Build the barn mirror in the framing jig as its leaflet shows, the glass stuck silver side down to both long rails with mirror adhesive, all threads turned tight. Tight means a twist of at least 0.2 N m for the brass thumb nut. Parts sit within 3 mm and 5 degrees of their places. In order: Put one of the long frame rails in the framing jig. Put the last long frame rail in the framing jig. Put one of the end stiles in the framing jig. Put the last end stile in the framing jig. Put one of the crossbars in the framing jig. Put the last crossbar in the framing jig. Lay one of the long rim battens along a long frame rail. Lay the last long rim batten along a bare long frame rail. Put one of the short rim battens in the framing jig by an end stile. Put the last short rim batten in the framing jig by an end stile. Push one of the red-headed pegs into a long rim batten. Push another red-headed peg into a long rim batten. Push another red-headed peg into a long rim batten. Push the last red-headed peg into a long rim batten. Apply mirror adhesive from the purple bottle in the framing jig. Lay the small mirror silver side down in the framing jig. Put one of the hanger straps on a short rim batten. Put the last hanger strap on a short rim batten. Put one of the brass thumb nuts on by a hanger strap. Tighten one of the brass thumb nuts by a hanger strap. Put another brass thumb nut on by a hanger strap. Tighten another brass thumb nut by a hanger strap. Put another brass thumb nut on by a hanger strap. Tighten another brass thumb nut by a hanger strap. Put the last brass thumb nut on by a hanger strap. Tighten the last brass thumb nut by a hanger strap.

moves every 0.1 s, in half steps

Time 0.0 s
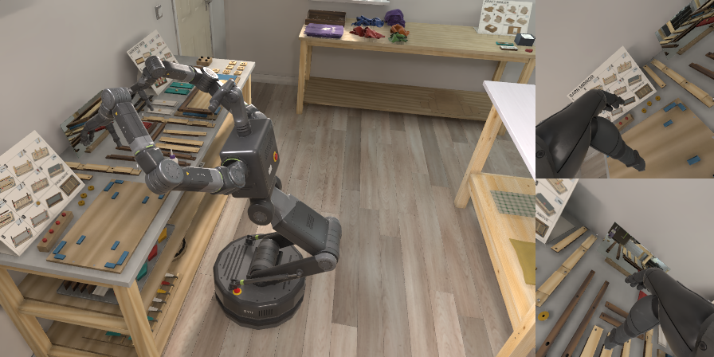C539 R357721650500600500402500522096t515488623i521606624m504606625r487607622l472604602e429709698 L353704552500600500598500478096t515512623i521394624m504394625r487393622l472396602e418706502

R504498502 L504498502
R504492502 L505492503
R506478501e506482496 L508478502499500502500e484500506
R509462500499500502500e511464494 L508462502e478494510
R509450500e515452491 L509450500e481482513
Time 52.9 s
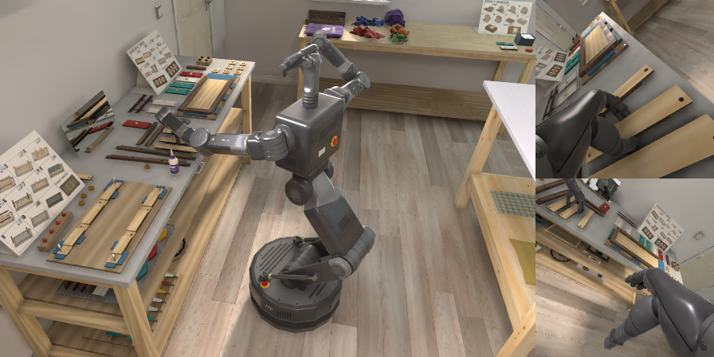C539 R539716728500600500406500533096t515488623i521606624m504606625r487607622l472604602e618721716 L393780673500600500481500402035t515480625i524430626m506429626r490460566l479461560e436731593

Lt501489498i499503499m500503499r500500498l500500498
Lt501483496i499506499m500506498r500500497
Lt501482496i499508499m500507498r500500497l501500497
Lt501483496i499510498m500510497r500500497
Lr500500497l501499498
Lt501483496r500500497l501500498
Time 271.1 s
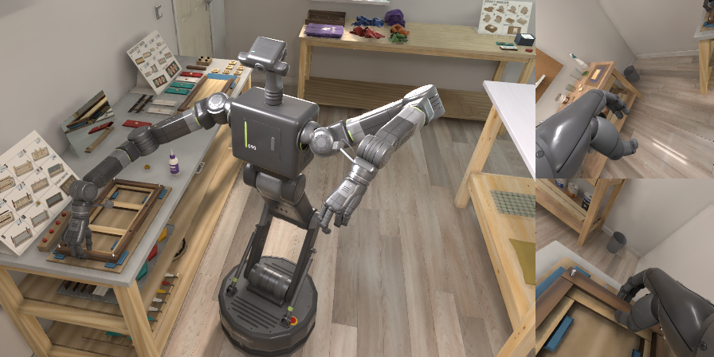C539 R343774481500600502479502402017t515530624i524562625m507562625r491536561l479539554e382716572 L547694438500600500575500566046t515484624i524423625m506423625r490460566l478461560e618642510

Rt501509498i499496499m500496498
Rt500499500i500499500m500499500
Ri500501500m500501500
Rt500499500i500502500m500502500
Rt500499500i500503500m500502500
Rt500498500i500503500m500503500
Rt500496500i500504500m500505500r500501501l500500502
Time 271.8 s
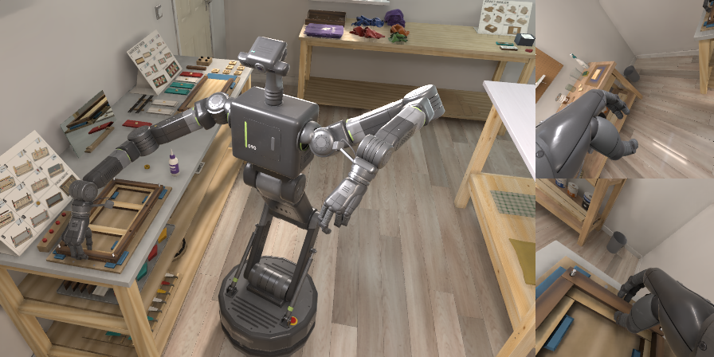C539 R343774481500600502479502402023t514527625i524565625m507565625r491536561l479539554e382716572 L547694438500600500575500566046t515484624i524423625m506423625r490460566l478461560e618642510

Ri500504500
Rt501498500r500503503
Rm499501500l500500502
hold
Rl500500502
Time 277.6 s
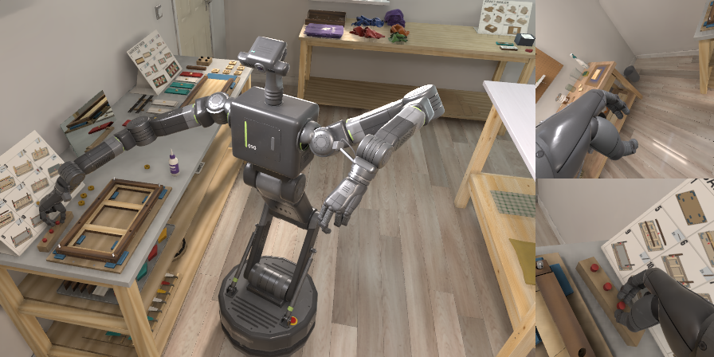C539 R301774519500600500405500468015t515531624i524562626m507561625r490540566l479539560e379711582 L547694438500600500575500566046t515484624i524423625m506423625r490460566l478461560e618642510

Rt500504500i500494500m499494500
Rm500494500
Rt500504500i500494499m500494499
Rt500499500i500494500m500500499
hold
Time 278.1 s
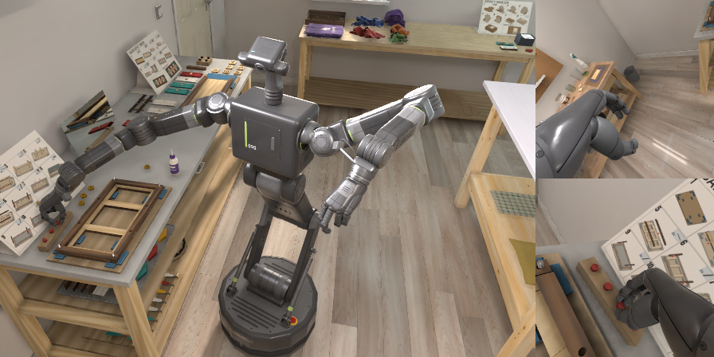C539 R301774519499600500405500468009t515532625i525555626m506557625r490540566l479539560e379711583 L547694438500600500575500566046t515484624i524423625m506423625r490460566l478461560e618642510

Rt500506498i499499499m500496498
Rt501512497i498498498m500493498r500500497l500500498
Rt501515496i498496498m500492498l501500497
Ri499495498r500500497
Rm499493497r500500497l501501497
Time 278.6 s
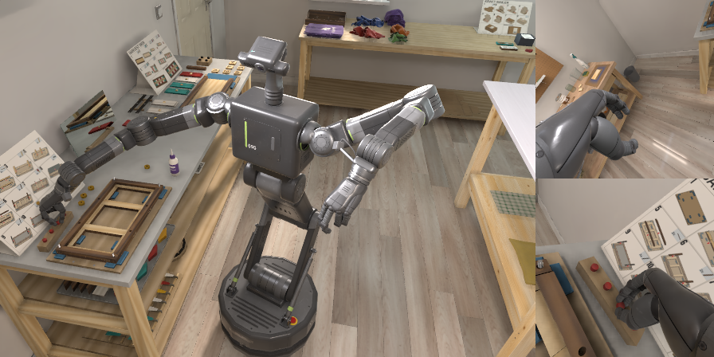C539 R302774519500600500405500468006t516534624i524555625m507556626r490540563l479539557e379711583 L547694438500600500575500566046t515484624i524423625m506423625r490460566l478461560e618642510

Rr500500497
Rr500500497l500500498
Rr500500497l500500498
hold
R500498500r500501498l500501498
R500492500
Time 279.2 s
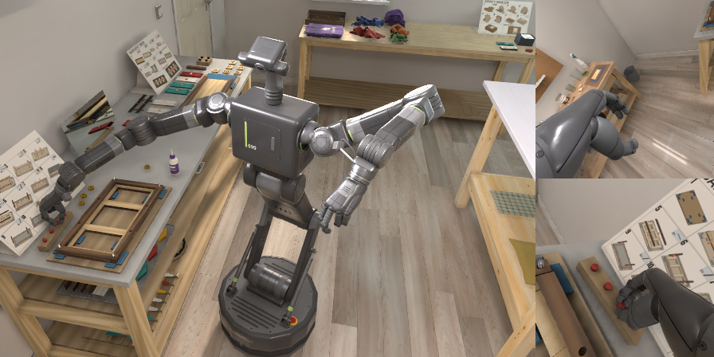C539 R302774519500600500405500468006t516535624i524555625m506556626r490540558l479540553e379711583 L547694438500600500575500566046t515484624i524423625m506423625r490460566l478461560e618642510

R500482500t500510497i499496498r500501498l500501498
R500472500t500508498i499497499m500494498r499501499
R500464500l500501499
R501460498r499502499
R504444500
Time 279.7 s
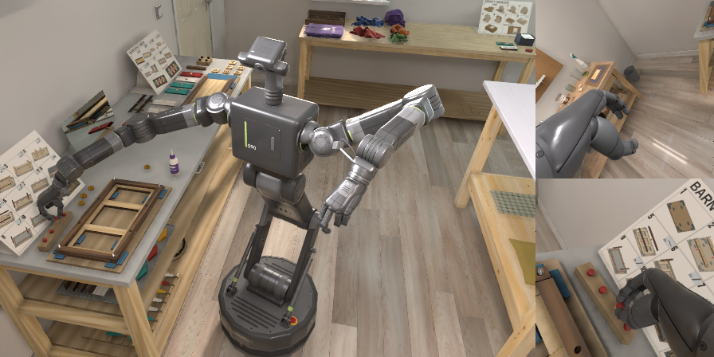C539 R301768519500600500405500469006t516534625i524555625m506556626r490542556l478542551e378709584 L546694438500600500575500566046t515484624i524423625m506423625r490460566l478461560e618642510

R512422499
R522404499
R534402498501498498500t499510497m500494497e492460527
R547416498t500511496i499496498
R562442495t500512496i499495498m499493496
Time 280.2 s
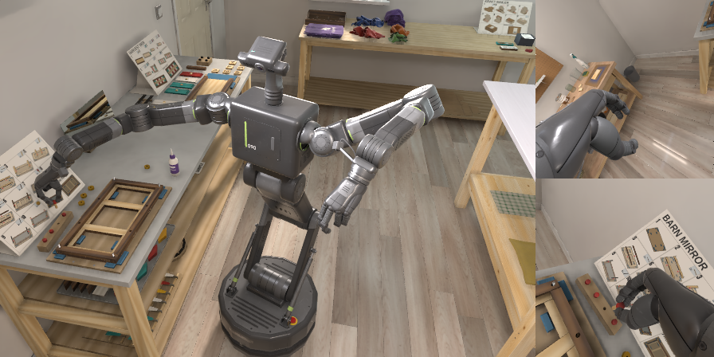C539 R308745518500600500405500468006t516534624i524555625m507556626r490543556l478542551e376701592 L547694438500600500575500566046t515484624i524423625m506423625r490460566l478461560e618642510

R563488496t500513496m499492496
R554542496
R543580498
R530588496
R519578498
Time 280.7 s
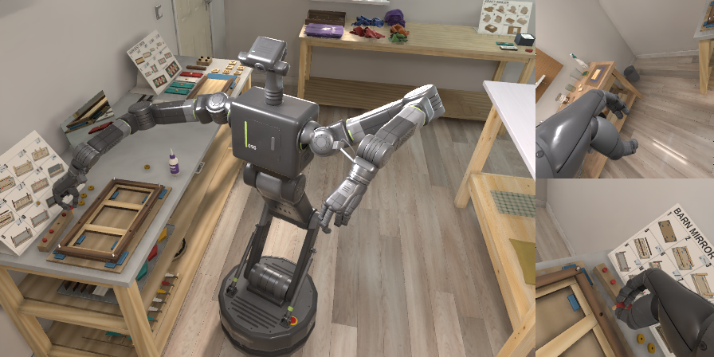C539 R321755518500600501405500468006t516535624i524555625m506556626r490543556l478542551e377704598 L547694438500600500575500566046t515484624i524423625m506423625r490460566l478461560e618642510

R510558498
R505534498
R503512499
R500502500
hold
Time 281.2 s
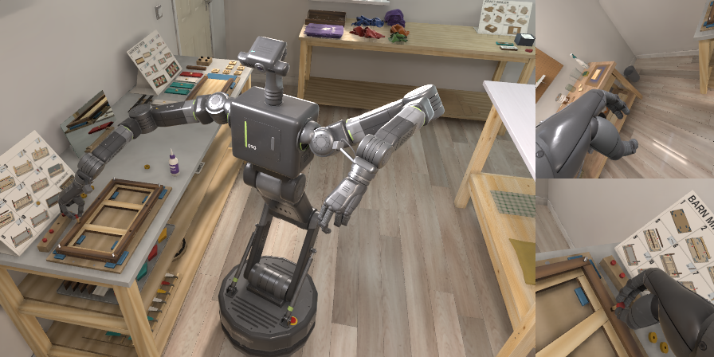C539 R323764517500600500405500468006t516535624i524555625m506556626r490543556l478542551e378706597 L547694438500600500575500566046t515484624i524423625m506423625r490460566l478461560e618642510

hold
R502500501504502502500
R503504499505502503500
R503506499
R500506500
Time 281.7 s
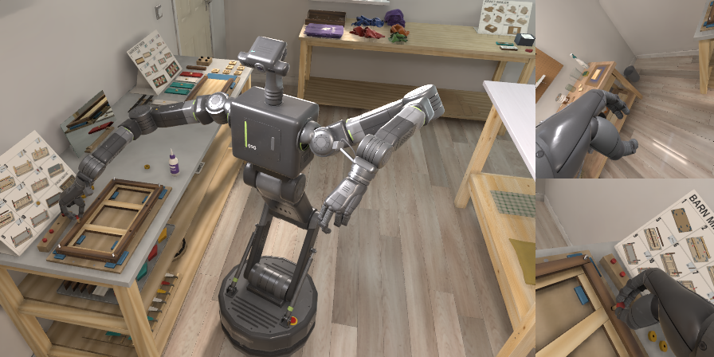C539 R323765517499600503405500468006t516535624i524555625m506556626r490543556l478542551e378707596 L547694438500600500575500566046t515484624i524423625m506423625r490460566l478461560e618642510

R500508500
R501510498t499512496
hold
R500502500
hold
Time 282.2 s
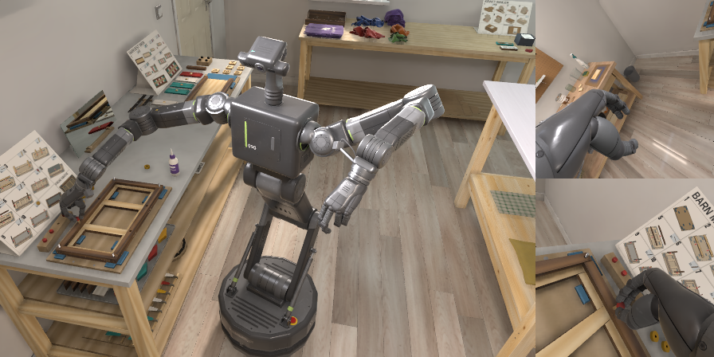C539 R323767517499600503405500468006t515535624i524555625m506556626r490543556l478542551e378708596 L547694438500600500575500566046t515484624i524423625m506423625r490460566l478461560e618642510

hold
R501504498
R501510498
R501516498
R501516498
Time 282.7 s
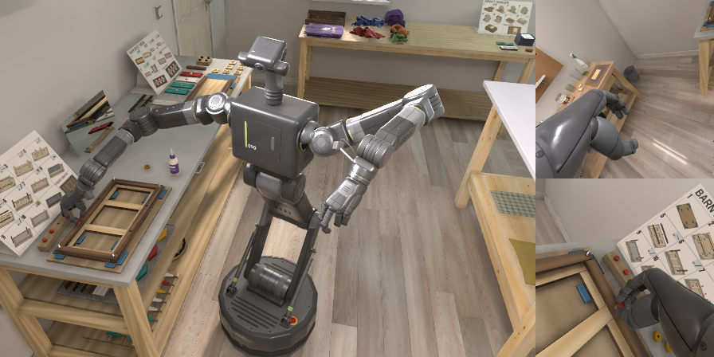C539 R323769517499600503405500468006t515535624i524555625m506556626r490543556l478542551e378708596 L547694438500600500575500566046t515484624i524423625m506423625r490460566l478461560e618642510

R501512498
R500510500
R500506500
R500504500
R500504500
hold
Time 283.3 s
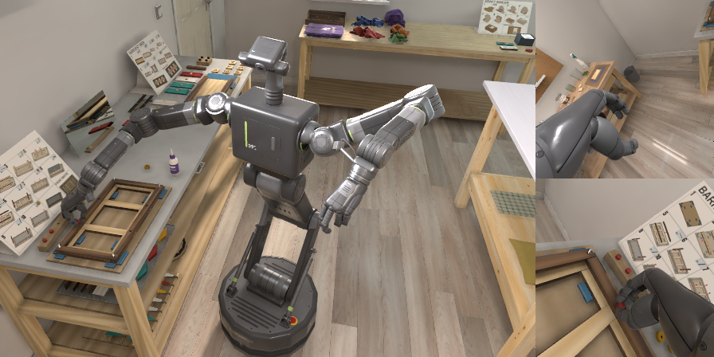C539 R323771517499600503405500469006t515534624i524555625m506556626r490543556l478542551e378709595 L547694438500600500575500566046t515484624i524423625m506423625r490460566l478461560e618642510

hold
R498500499
hold
hold
R500500500
hold
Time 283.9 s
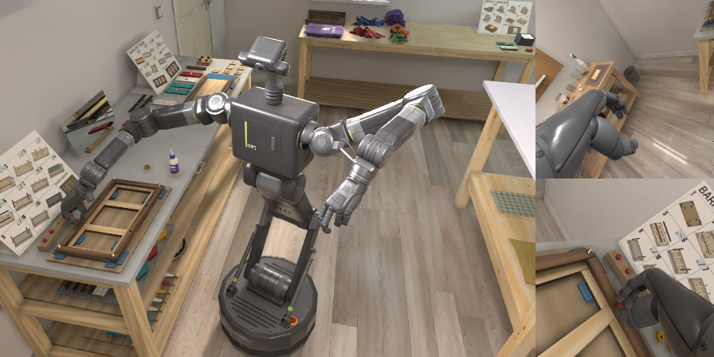C539 R323771517499600503405500468006t515534624i524555625m506556626r490543556l478542551e378709595 L547694438500600500575500566046t515484624i524423625m506423625r490460566l478461560e618642510

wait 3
Rt499509497i499497499m500495498
R500502500t500503499i500499499m500498499
Rt500499500i500501500m500501500
Rt500499500i500502500
Rt500499500i500502500m500502500
R500502500t500498500i500503500m500503500
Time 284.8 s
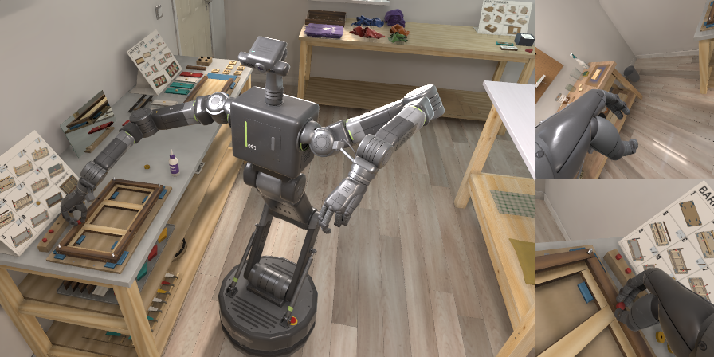C539 R323771517499600503405500468009t515532624i524556625m506557625r490543556l478542551e378709595 L547694438500600500575500566046t515484624i524423625m506423625r490460566l478461560e618642510

Rt500494499i500509500m500509500r500499502l500499501
Rt500492500i501513501m500513500r500498504l500498504
Rt500496500i500513501m500512500r500499503l501497504
Ri500511501m500503500r500499506l501499505
Rt500501500i499509501m500498500
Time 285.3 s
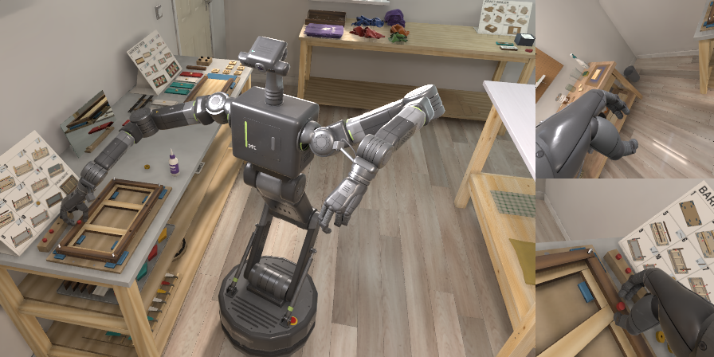C539 R323771517499600503405500468029t515525624i524569625m506570625r490541561l478539555e378709595 L547694438500600500575500566046t515484624i524423625m506423625r490460566l478461560e618642510

Ri500502501r500499505l500500503
R501498498i500496500r500500502
Ri500494500r500500502l500500502
R501492498i500496500
R500480500l501500501
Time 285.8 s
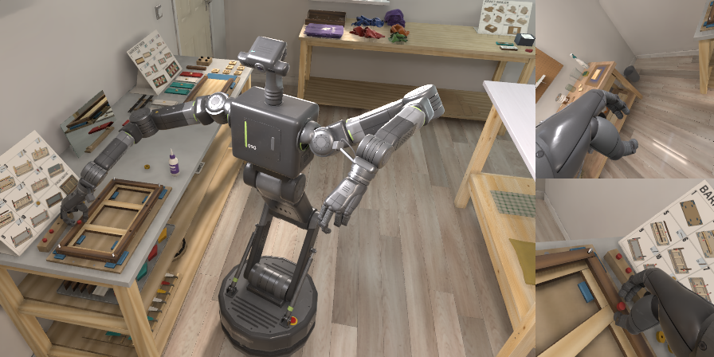C539 R323771517499600503405500468026t515526624i523568626m506567625r490540566l478539559e378709595 L547694438500600500575500566046t515484624i524423625m506423625r490460566l478461560e618642510

R497464501
R494442504
R487426509
R477416516
R468408521498500499500
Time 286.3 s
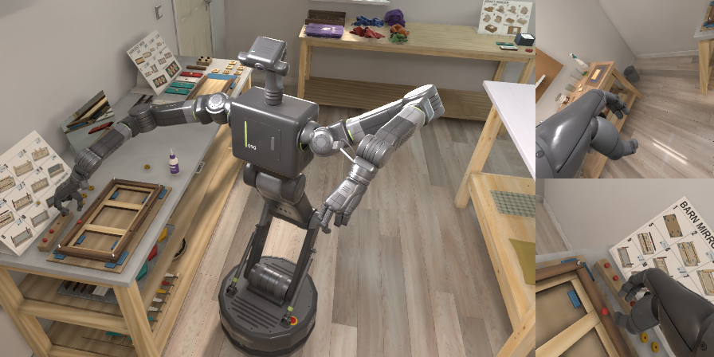C539 R320756519499600503405500468026t515526624i524567626m506567625r490540566l479539560e377704597 L547694438500600500575500566046t515484624i524423625m506423625r490460566l478461560e618642510

R462406525
R459410527498500499500
R453418531
R450440532498500499500
R457504526
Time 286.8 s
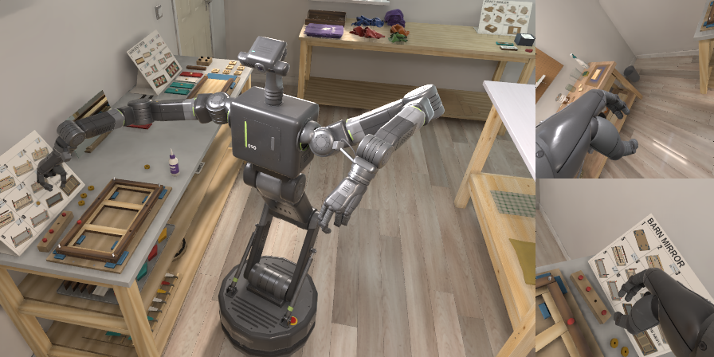C539 R310736526500600501405500469026t515526624i524567626m506567625r490540566l479539560e376698598 L547694438500600500575500566046t515484624i524423625m506423625r490460566l478461560e618642510

R466562522
R477590516e504516506
R484586510
R493564506
R500544500
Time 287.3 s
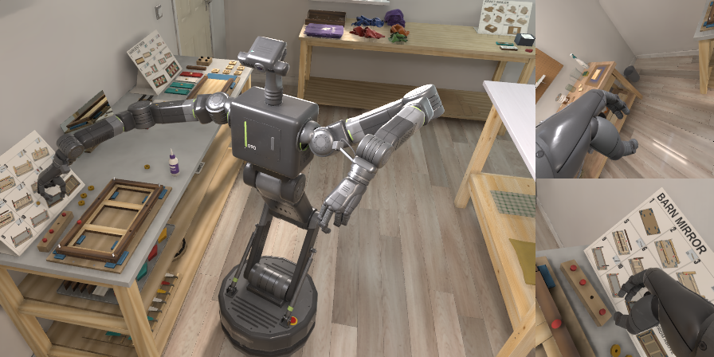C539 R302753530500600501405501468026t515526624i524567626m506567625r490540566l479539560e377702598 L546694438500600500575500566046t515484624i524423625m506423625r490460566l478461560e618642510

R501520498
hold
hold
hold
hold
R502514501498500499500i500499500m500501500
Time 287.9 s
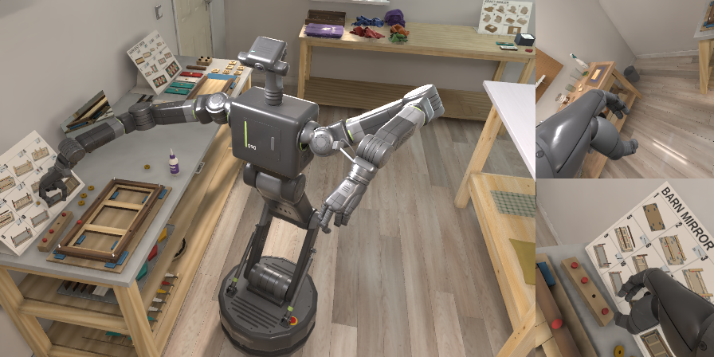C539 R302756530500600501405500468026t515526624i524567626m506567625r490540566l479539560e377703598 L546694438500600500575500566046t515484624i524423625m506423625r490460566l478461560e618642510

R502532501t500504499i500497499m500499499r500500499l500500499
R503554499t500502500i500499500m500498500r501500500l501500500
R501562498t500503500i500498500m500499500l501500500
R501556498t501507498i500496499m500497499r500500498l500500498
R500542500499500502500t500499500i500501500m500500501r499500500l499500500
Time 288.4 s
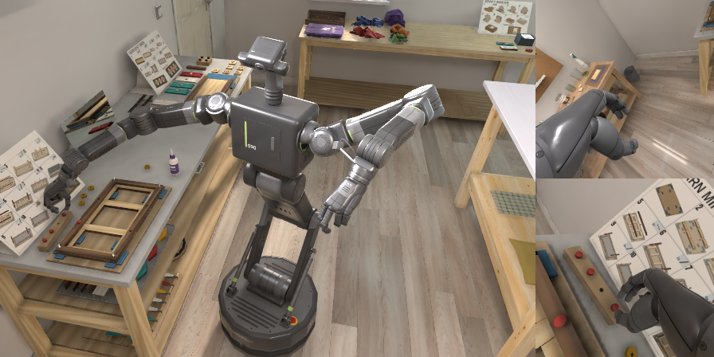C539 R303769530501600500405501468019t515531624i524564625m506566624r491540565l479539559e378708596 L546694438500600500575500566046t515484624i524423625m506423625r490460566l478461560e618642510

R501528498i500502500l500500501
R502518501r500500501
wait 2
R500500500
hold
Rt500502500i500498500m501497499
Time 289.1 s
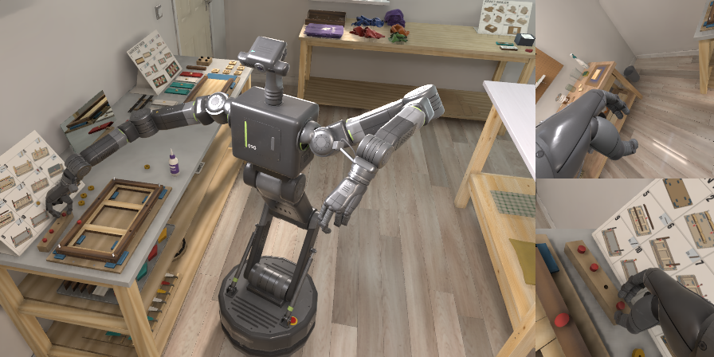C539 R303774530500600499405500468023t515528624i524566625m506566625r490540566l479539560e378710595 L547694438500600500575500566046t515484624i524423625m506423625r490460566l478461560e618642510

Rt500504501i500496501m500495500
Rt500504500i500496500m500495500
Rt500505500i500495500m500495500
Rt500505500i500494500m500495500
Rt500505500i500495500m500495500
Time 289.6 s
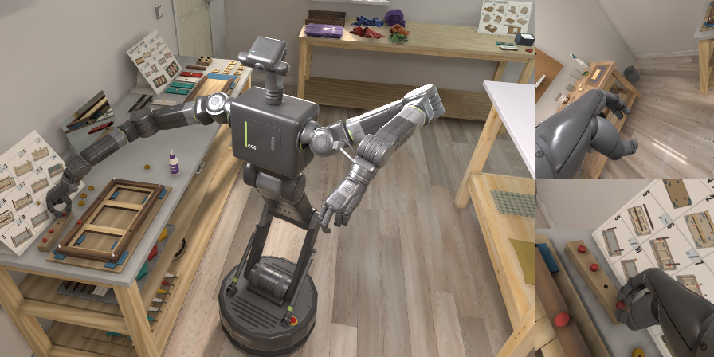C539 R303774530500600500405500468012t515532625i524559626m506559625r490540566l479539560e378710595 L547694438500600500575500566046t515484624i524423625m506423625r490460566l478461560e618642510

Rt500506500i500494500m500495500
Rt500503499i500498499m500499499
Rt501507497i499497498m500498498r500500499l500500499
Rt501512496i499495498m500496498r500500497l500500497
Rt501515495i499494498m500494497
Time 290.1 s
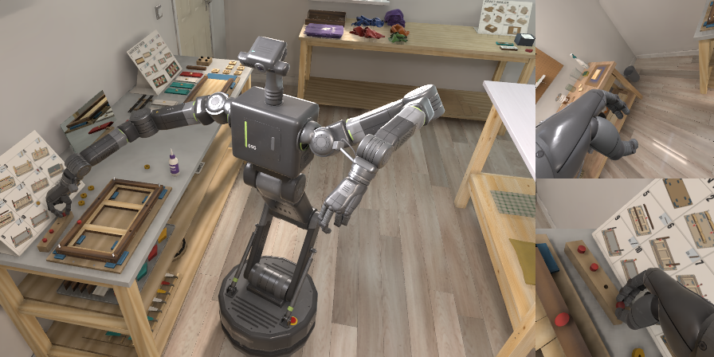C539 R303774530500600500405500468008t515534624i524557625m506557625r490540565l479539559e378710595 L547694438500600500575500566046t515484624i524423625m506423625r490460566l478461560e618642510

Ri498493498r500500497l501501497
Rt502513496r500500497
Rr500500497l501501498
Rr500500497l500500498
R500498500
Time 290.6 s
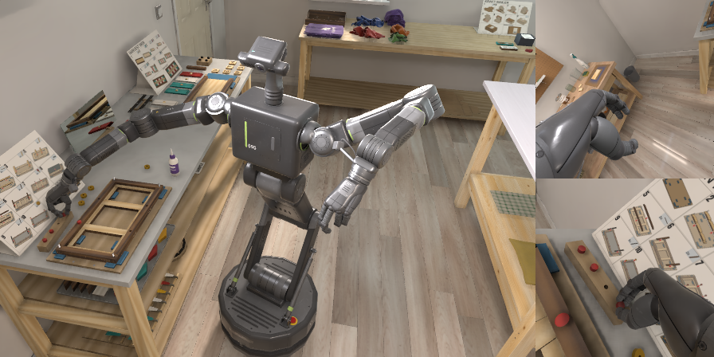C539 R303774530500600500405500468006t515535624i524557626m507556625r490540560l479540554e378710595 L547694438500600500575500566046t515484624i524423625m506423625r490460566l478461560e618642510

R500494500r500501497l500500498
R500486500
R501474498
R501464498r499501499l500501499
R501454498
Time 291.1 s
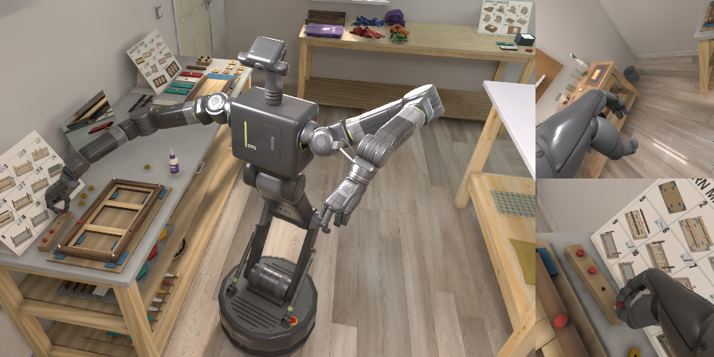C539 R303769530500600500405500468006t515535624i524557626m507556625r490541557l479541552e378708596 L546694438500600500575500566046t515484624i524423625m506423625r490460566l478461560e618642510

R504442502
R517422512t501512496r500501499l500501499
R530406525
R543400535
R551408541
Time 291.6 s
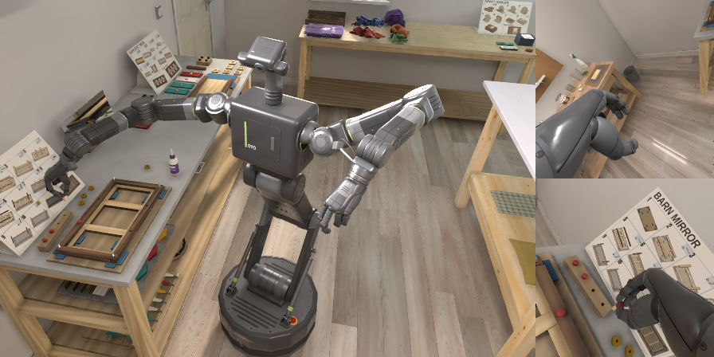C539 R308749535499600500405499468006t515535624i523557626m507556625r490542556l478542551e378700607 L546694438500600500575500566046t515484624i524423625m506423625r490460566l478461560e618642510

R563438551
R573474558
R573524558
R563564551
R549586538
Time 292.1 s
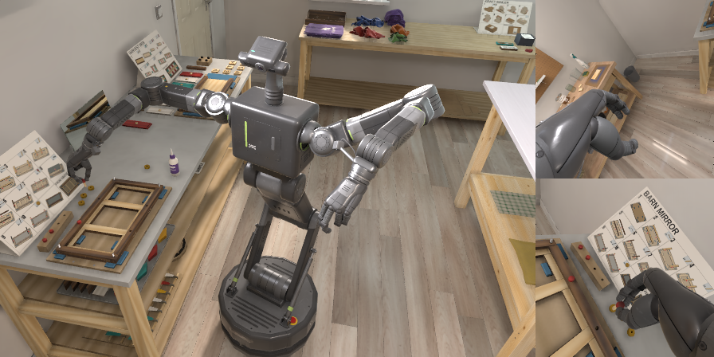C539 R324745548499600500405499468006t515535624i523557626m507556625r490542556l478542551e385689626 L547694438500600500575500566046t515484624i524423625m506423625r490460566l478461560e618642510

R533588524
R518574513
R506552505
R502526501
hold
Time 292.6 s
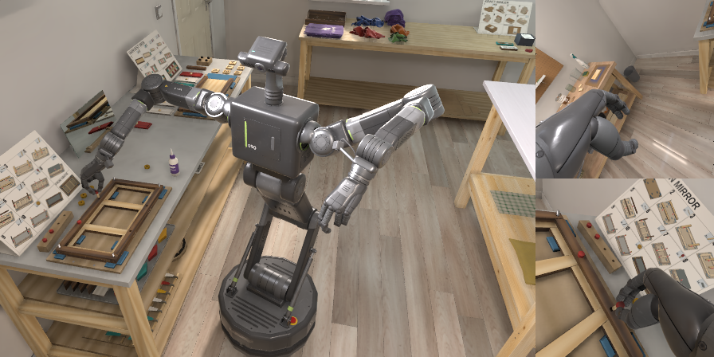C539 R330764553500600500405500468006t515535624i523557626m507556625r490542556l478542551e386688628 L547694438500600500575500566046t515484624i524423625m506423625r490460566l478461560e618642510

hold
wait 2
R500498496
R498498495
hold
hold
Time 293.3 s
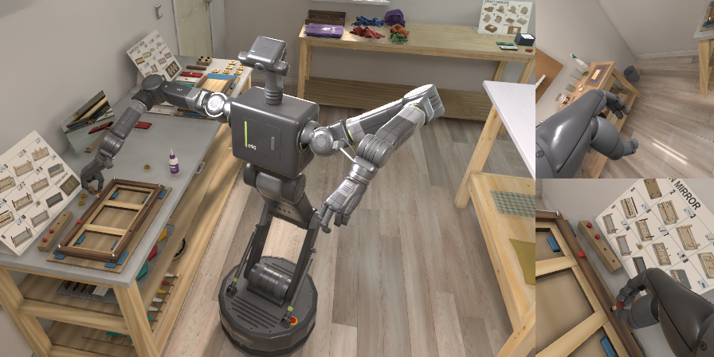C539 R330763552500600499405500468006t515535624i523557626m507556625r490542556l478542551e386688628 L547694438500600500575500566046t515484624i524423625m506423625r490460566l478461560e618642510

R501498498
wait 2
R502502501497500503500
R504506502493500506500
R504508502
R502508501
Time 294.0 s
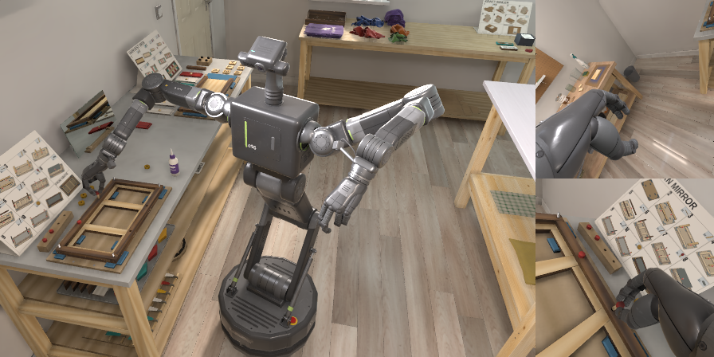C539 R330765553497600496405496468006t515535624i523557626m507556625r490542556l478542551e386687629 L547694438500600500575500566046t515484624i524423625m506423625r490460566l478461560e618642510

R500508500
R501510498
hold
hold
hold
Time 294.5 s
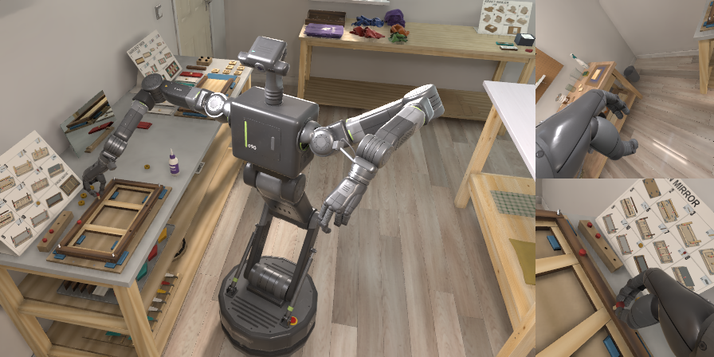C539 R330766553497600496405496468006t515535624i523557626m507556625r490542556l478542551e386688628 L547694438500600500575500566046t515484624i524423625m506423625r490460566l478461560e618642510

R499506497
R499514497500498500500
R499518497
R498516499
R501514498
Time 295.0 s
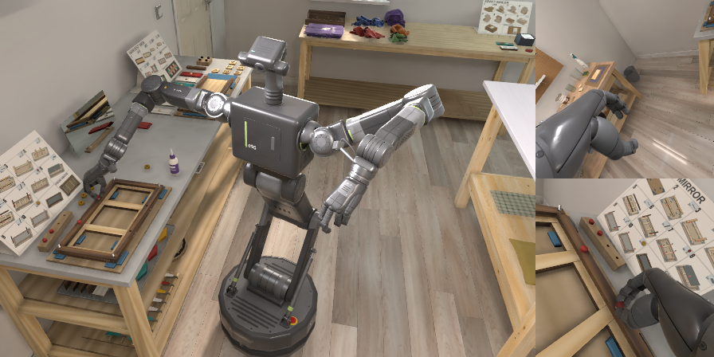C539 R330770553497600496405496468006t515535624i523557626m507556625r490542556l478542551e386689627 L547694438500600500575500566046t515484624i524423625m506423625r490460566l478461560e618642510

R501512498
R501508498i499492497r500501500
hold
hold
R498504499
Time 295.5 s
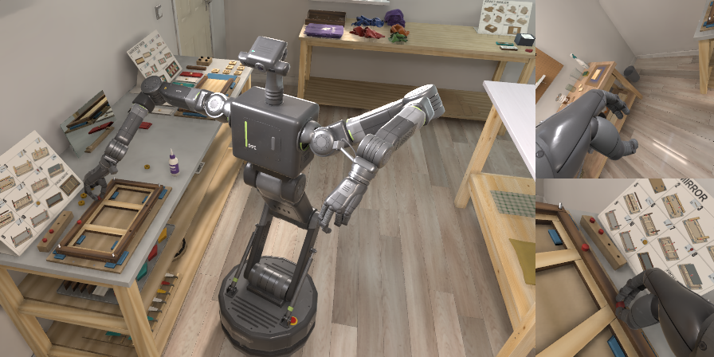C539 R330771553497600496405496468006t515535624i524556625m507556625r490543556l478542551e385690627 L547694438500600500575500566046t515484624i524423625m506423625r490460566l478461560e618642510

hold
hold
R499500497
hold
Rt502511497m499494498
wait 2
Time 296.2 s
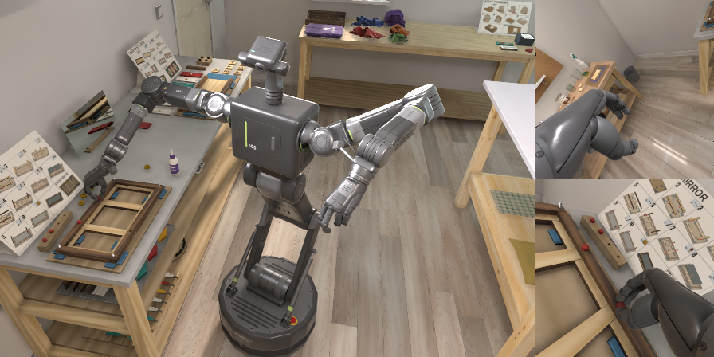C539 R330771553497600496405496468006t515535624i524556625m506556625r490543556l478542551e385690627 L547694438500600500575500566046t515484624i524423625m506423625r490460566l478461560e618642510

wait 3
Rt503511497m500496498
Rt501505499i499497499m500498499
R501502498t500499500i500501500m499500500
Rm500501500
Rt500498500i500501500m500502500
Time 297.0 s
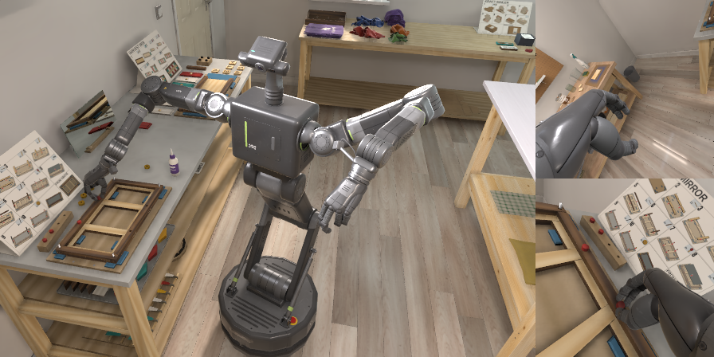C539 R330771553497600496405496468008t515534624i525558626m506557625r490543556l478542551e385690627 L547694438500600500575500566046t515484624i524423625m506423625r490460566l478461560e618642510

Rt500497500i500502500m500502500
Rt500496500i500503500m500503500
Rt500490500i500510499m500510499r500500503l500500502
R498502499t501489500i500511499m501509500r500497506l501498505
Rt501494500i499510499r500499504l501497504
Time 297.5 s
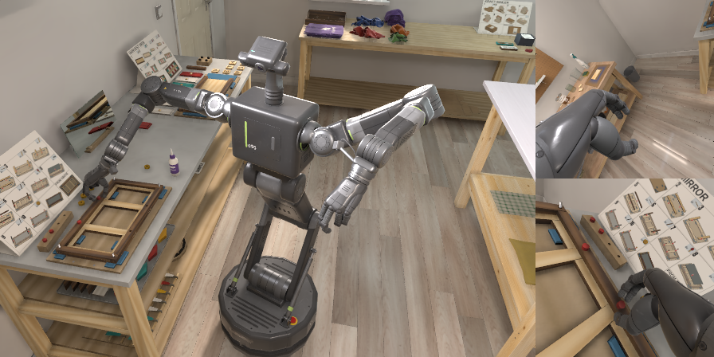C539 R330772553497600496405496468025t515526624i524567625m506566625r490542559l478541553e385690627 L547694438500600500575500566046t515484624i524423625m506423625r490460566l478461560e618642510

Rt500500501i499506500r500498504l501498504
Rt500502500i499500500r500498503l500500503
Rt500502500i500497501r500499503l500500503
Ri500496501r500500502
Rr500500502
